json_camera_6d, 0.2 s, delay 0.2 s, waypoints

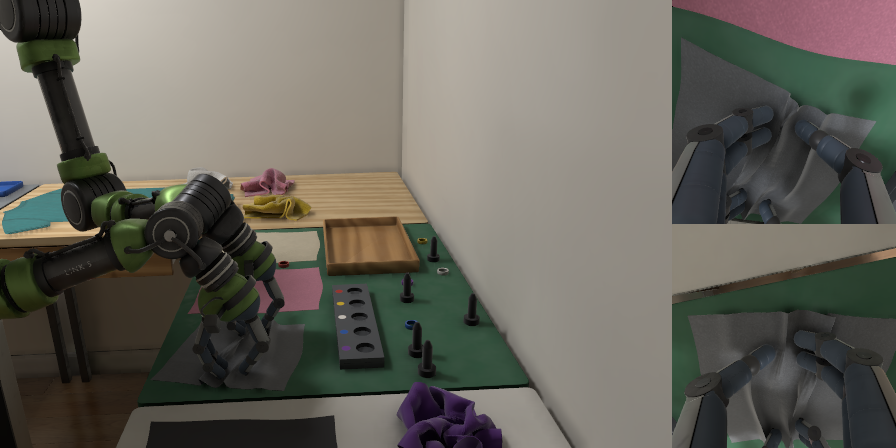R -159 219 880, 0 94 33, -100 -2 4, 18, tips 0 -17 144, 12 18 146, -12 19 146. L -147 175 1001, 0 94 33, 99 -5 14, 21, tips 0 20 146, 12 -19 147, -12 -19 146. Base. Camera 509, -2 -94 -33
{"right": {"position": [-0.159, 0.219, 0.880], "rotation": [-0.048, 0.330, -0.943, -0.999, -0.019, 0.045], "gripper": 0.018, "thumb": [0.000, -0.017, 0.144], "index": [0.012, 0.018, 0.146], "middle": [-0.012, 0.019, 0.146]}, "left": {"position": [-0.147, 0.175, 1.001], "rotation": [-0.144, -0.324, 0.935, 0.990, -0.049, 0.136], "gripper": 0.021, "thumb": [0.000, 0.020, 0.146], "index": [0.012, -0.019, 0.147], "middle": [-0.012, -0.019, 0.146]}, "base": [0.000, 0.000, 0.000]}

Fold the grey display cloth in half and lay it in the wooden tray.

{"right": {"position": [-0.159, 0.219, 0.880], "rotation": [-0.057, 0.331, -0.942, -0.998, -0.028, 0.050], "gripper": 0.031, "thumb": [0.000, -0.027, 0.147], "index": [0.012, 0.021, 0.146], "middle": [-0.012, 0.021, 0.146]}, "left": {"position": [-0.148, 0.176, 1.001], "rotation": [-0.144, -0.323, 0.935, 0.990, -0.052, 0.135], "gripper": 0.023, "thumb": [0.000, 0.020, 0.146], "index": [0.012, -0.019, 0.147], "middle": [-0.012, -0.019, 0.146]}, "base": [0.000, 0.000, 0.000]}
